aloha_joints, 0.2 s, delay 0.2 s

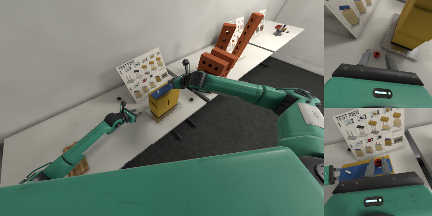R joints 66 51 -77 115 -145 45 48, 659 -140 247, 72 43 -54, 51 -86 0, 21. L joints 19 36 -45 107 -147 39 6, 589 105 47, 61 -54 -57, -67 -75 0, 46. Torso joints 639. Base. Camera 128 -10 691, 59 -8 -80, -13 -99 0
[0.330, 0.631, -0.781, 1.863, -2.560, 0.676, 0.108, 0.41, 1.146, 0.885, -1.345, 2.007, -2.535, 0.787, 0.842, 0.19, 0.639, 0.000, 0.000, 0.000]

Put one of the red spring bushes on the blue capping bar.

[0.330, 0.631, -0.781, 1.863, -2.560, 0.676, 0.108, 0.41, 1.132, 0.883, -1.345, 2.001, -2.551, 0.780, 0.845, 0.15, 0.639, 0.000, 0.000, 0.000]
